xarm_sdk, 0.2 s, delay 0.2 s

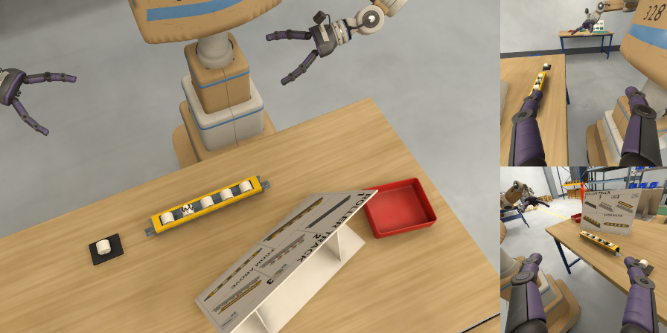R 230 -461 257, 58 75 -31, 75 -64 -16, 126, tips 0 -74 146, 0 74 147. L 306 93 249, -15 -94 -29, -99 15 3, 126, tips 0 75 146, 0 -74 147. Base. Camera 962 -219 1024, -45 14 -88, 37 93 -4
right.set_servo_cartesian([229.9, -461.1, 257.1, -153.0, -69.7, 23.9])
right.set_gripper_position(850)
right.move_thumb(0.0, -74.4, 146.1)
right.move_index(0.0, 73.6, 146.7)
left.set_servo_cartesian([305.7, 92.7, 249.1, 174.4, -73.1, -93.3])
left.set_gripper_position(850)
left.move_thumb(0.0, 74.6, 146.0)
left.move_index(0.0, -74.1, 146.5)
base.move(0.0, 0.0, 0.0)

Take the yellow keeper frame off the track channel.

right.set_servo_cartesian([228.9, -462.2, 257.0, -153.2, -69.8, 24.0])
left.set_servo_cartesian([304.3, 91.6, 249.2, 174.9, -73.1, -93.8])
base.move(36.5, -1.0, -6.1)
